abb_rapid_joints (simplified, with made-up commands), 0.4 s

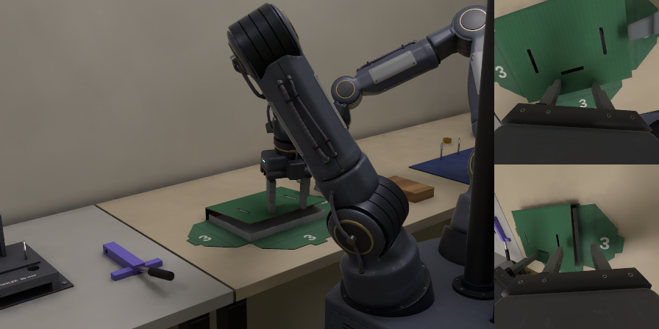R joints 13 34 41 107 -18 44 34, 423 -11 58, 0 50 -87, -1 -87 -50, 53. L joints 17 18 47 123 -40 54 34, 358 118 55, 12 -4 -99, -35 -94 0, 60. Torso joints 368. Base. Camera -638 997 551, 76 -59 -29, -62 -79 -2
T_ROB_R: MoveAbsJ [13.4,33.8,40.6,106.9,-17.6,43.7,34.1], v10, fine, tool0;
T_ROB_R: g_MoveTo 52.8;
T_ROB_L: MoveAbsJ [17.2,18.0,46.6,122.9,-40.4,54.2,33.7], v10, fine, tool0;
T_ROB_L: g_MoveTo 60.4;
Set_torso [368.1];
Set_base [0.0,0.0,0.0];

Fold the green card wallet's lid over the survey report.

T_ROB_R: MoveAbsJ [10.1,37.7,37.4,107.8,-20.3,38.7,36.4], v100, fine, tool0;
T_ROB_L: MoveAbsJ [15.7,19.6,45.2,123.8,-43.0,53.5,36.4], v30, fine, tool0;
